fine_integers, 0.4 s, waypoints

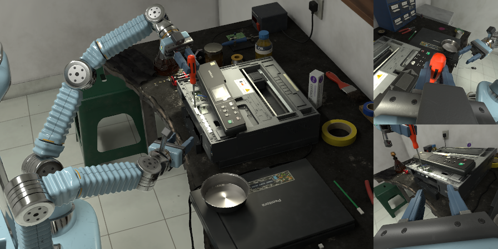R 511 4 164, 57 79 -24, 81 -59 0, 48. L 592 219 272, 31 -87 -39, -94 -33 0, 24. Camera 339 -1365 1298, 11 78 -62, 98 -19 -7
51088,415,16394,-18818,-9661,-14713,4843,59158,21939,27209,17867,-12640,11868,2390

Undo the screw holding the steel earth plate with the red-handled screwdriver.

51072,407,16396,-18821,-9660,-14713,4843,59068,22039,26739,18434,-12087,12257,29
